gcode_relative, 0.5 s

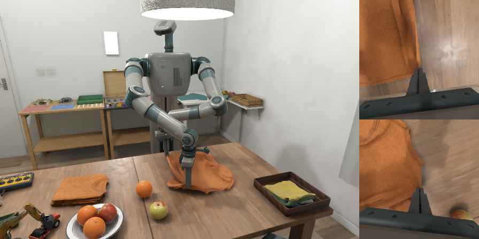R 700 -74 50, 0 0 -100, 87 -49 0, 2. L 309 -89 32, 0 3 -100, 0 -100 -3, 2. Base. Camera 1590 -399 712, -91 28 -32, 30 96 0

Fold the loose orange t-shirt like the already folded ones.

T1 G91 G1 X0.2 Y6.7 Z12.1 A0.0 B0.0 C-17.9 S0.0
T2 G91 G1 X-0.1 Y10.9 Z17.0 A-1.7 B0.0 C0.1 S0.0
